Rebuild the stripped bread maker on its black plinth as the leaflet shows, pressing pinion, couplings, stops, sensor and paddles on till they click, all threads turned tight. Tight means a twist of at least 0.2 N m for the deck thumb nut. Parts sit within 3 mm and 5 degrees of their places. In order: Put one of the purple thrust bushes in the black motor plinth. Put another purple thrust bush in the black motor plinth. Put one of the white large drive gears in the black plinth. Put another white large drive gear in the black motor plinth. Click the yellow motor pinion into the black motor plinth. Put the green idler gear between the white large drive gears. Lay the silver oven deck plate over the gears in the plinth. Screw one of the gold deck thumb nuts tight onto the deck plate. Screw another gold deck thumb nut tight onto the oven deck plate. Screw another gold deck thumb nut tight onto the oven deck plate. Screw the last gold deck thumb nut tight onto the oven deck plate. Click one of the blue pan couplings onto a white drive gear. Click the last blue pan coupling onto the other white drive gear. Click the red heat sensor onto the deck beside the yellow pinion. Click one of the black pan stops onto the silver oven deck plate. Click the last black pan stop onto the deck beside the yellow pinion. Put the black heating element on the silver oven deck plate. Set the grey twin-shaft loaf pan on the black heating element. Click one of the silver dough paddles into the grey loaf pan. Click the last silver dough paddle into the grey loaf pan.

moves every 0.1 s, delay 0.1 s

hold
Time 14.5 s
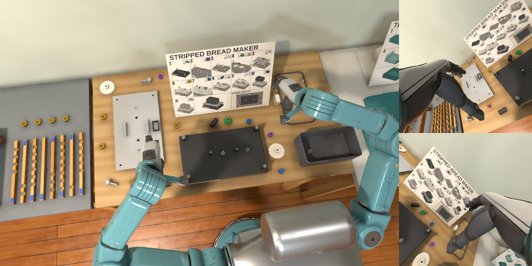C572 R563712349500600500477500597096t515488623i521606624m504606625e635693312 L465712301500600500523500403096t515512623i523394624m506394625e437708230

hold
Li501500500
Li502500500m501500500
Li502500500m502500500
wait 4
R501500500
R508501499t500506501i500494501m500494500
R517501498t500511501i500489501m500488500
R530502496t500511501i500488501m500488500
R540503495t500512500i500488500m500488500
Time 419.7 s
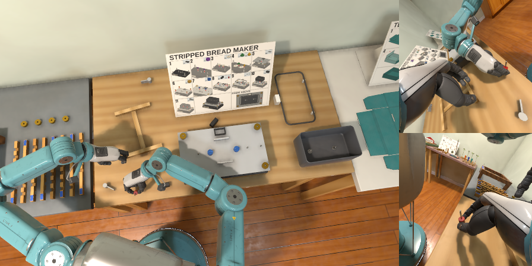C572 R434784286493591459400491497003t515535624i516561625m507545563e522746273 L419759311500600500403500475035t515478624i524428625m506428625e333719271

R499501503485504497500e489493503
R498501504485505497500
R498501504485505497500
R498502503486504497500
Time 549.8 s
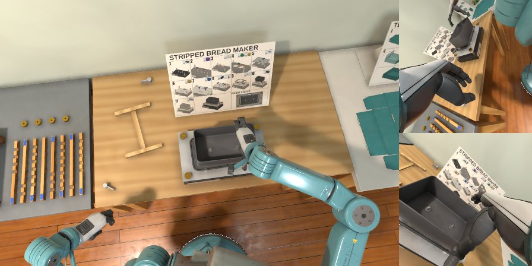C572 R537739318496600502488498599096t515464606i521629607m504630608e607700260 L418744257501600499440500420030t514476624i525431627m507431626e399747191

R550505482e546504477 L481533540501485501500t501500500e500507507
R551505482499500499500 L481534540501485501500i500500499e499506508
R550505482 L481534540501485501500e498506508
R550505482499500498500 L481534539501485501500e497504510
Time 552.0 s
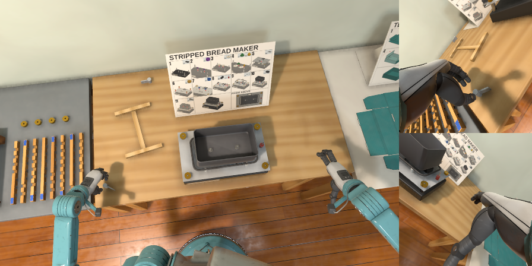C572 R605745293500600500488500599096t515464606i521629607m504630608e652713212 L401781293500600500482500402030t515476624i524431625m507431625e397751200

L500519500e504507497
L500512500
L500505500
hold
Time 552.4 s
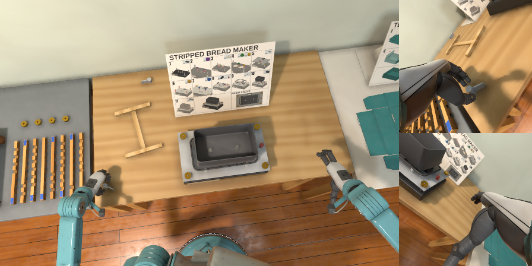C572 R605745293500600500488500599096t515464606i521629607m504630608e652713212 L401788293500600500482500402030t515476624i524431625m507431625e398753200

hold
L500500500
hold
Lt500495500i500505500m500505500
hold
Lt500495500i500505500m500506500
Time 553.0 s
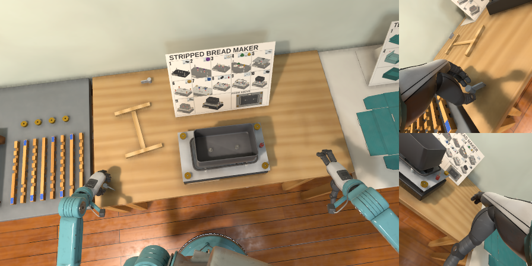C572 R605745293500600500488500599096t515464606i521629607m504630608e652713212 L401788293499600500482500402023t515472624i524434625m507434626e398753199

Lt500495500i500505500m500506500
Lt500496500i500505500m500506500
Lt500496500i500505500m500506500
Lt500498500i500505500m500506500
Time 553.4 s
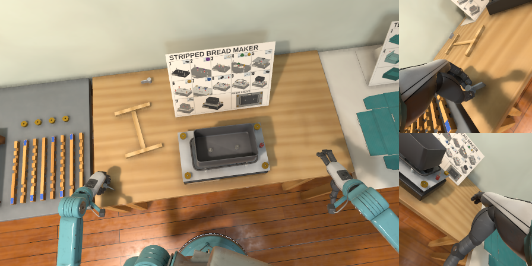C572 R605745293500600500488500599096t515464606i521629607m504630608e652713212 L401788293499600500482500402013t515468625i524440625m507440626e398753199

Lt500501500i500505500m500500499
Lt500495498i499502499m499503498
Lt501484495i498505498m499507496
Lt502478493i498507497m499510496
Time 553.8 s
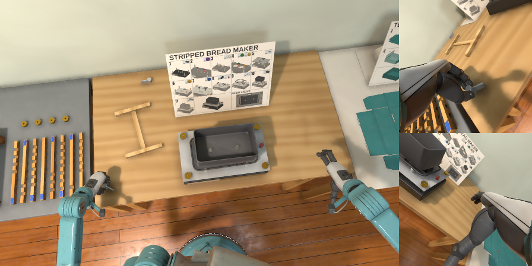C572 R605745293500600500488500599096t515464606i521629607m504630608e652713212 L401788293499600500482500402011t515468624i524442625m506442625e398753199

Lt502481494i498508497
L500495500
L500487500i498509497
L500475500
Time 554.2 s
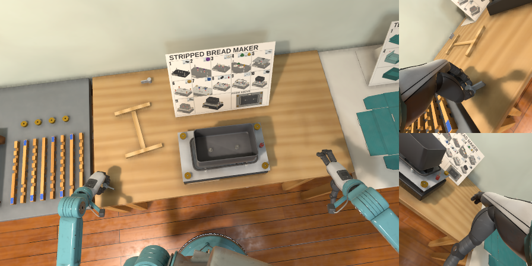C572 R605745293500600500488500599096t515464606i521629607m504630608e652713212 L401786293500600500482500402009t515466624i524442625m506442625e397752200

L500461500e493491509
L500451500e492491512
L501446500t501481493e490487515
L503445501t501479492i498511496m500511495e488482518
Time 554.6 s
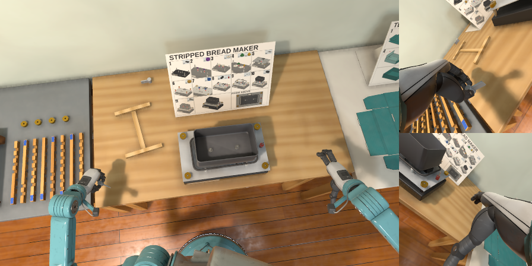C572 R605745293500600500488500599096t515464606i521629607m504630608e652713212 L401767293499600500482500402009t515466624i524442626m506442625e394747204

L508446502500499500500t502476491i498512495m500512495e488482522
L519453506500498500500t502475490i498513495m499513494e489482525
L534464509500496500500e490482527
Re500497499 L545476512500494500500t501478492i498510496m499511495e492480530
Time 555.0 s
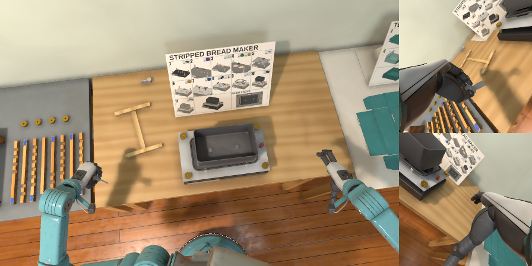C572 R605745292500600500488500599096t515464606i521629607m504630608e652713212 L409747295499600501485500401008t515466624i524442625m506443626e389740214

L551485514500493500500t501477491i497511495m500512494e493479532
L553489514500494499500t502476490i497512495e495478537
L554492513500494499500
L554491515500493499500
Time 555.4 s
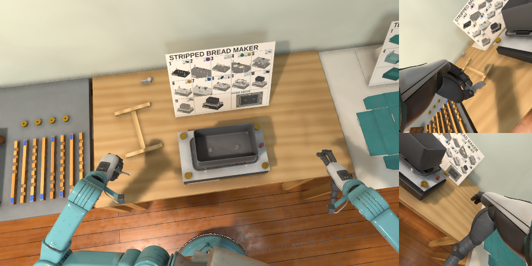C572 R605745293500600500488500599096t515464606i521629607m504630608e652713212 L431742300499600500494500400008t515466624i524443625m507442626e387730230

L554491514500493499500
L554491514500493499500
L554491514500493500500
L554491514500493500500e528466558
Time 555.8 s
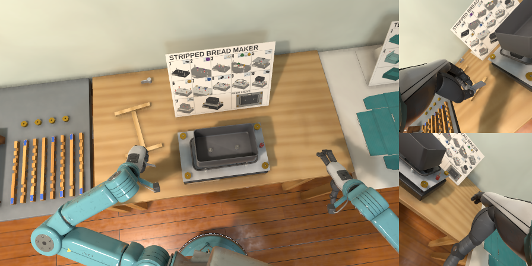C572 R605745293500600500488500599096t515464606i521629607m504630608e652713212 L454738306499600500504500400008t515466624i524442625m507442626e393717254

L554490514501494499500
L554490514501494499500
L554491514500493499500
L554491514500493500500e550473541
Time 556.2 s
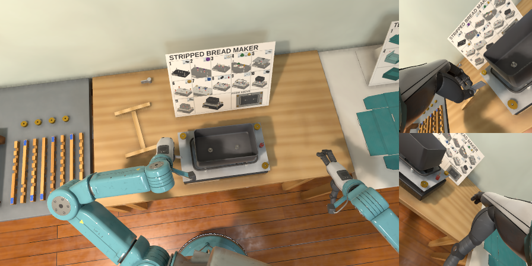C572 R605745293500600500488500599096t515464606i521629607m504630608e651713212 L477734312500600500514500401008t515466624i524442625m507442626e410704276

L554491514500494500500e554470532
L554490513501494500500e554468523
L554491513501494499500e555467515
L553491514501493499500e556472511
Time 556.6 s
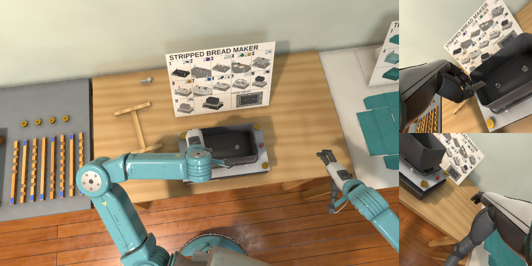C572 R605745293500600500488500599096t515464606i521629607m504630608e652713212 L500730318499600500524500403008t515466624i524442625m507442626e433690287

L553490514500493499500e558476507
L554492514500494500500e559480503
L554495514501494500500e560488502
L547508512501495499500e553500504
